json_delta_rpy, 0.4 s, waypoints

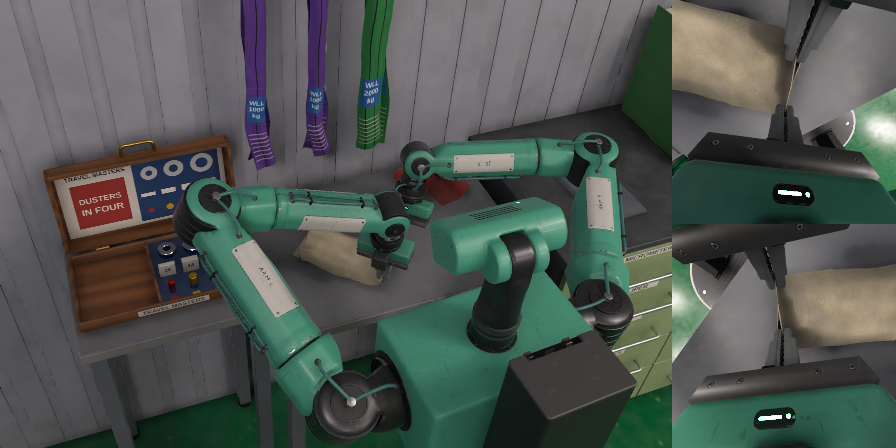R 495 -72 42, -27 31 -91, 70 72 3, 2. L 437 -13 41, 13 -8 -99, -71 -71 -3, 3. Base. Camera -528 554 1282, 65 -30 -70, -40 -92 3

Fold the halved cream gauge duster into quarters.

{"right": {"position": {"x": 4.7, "y": 4.2, "z": 31.8}, "rotation": {"roll": -0.3, "pitch": -0.2, "yaw": -0.1}, "grip": 0.00}, "left": {"position": {"x": 4.6, "y": 3.9, "z": 32.1}, "rotation": {"roll": -0.2, "pitch": -0.6, "yaw": 0.2}, "grip": 0.01}, "base": {"forward": 0.0, "left": -0.4, "turn_left": 0.0}}
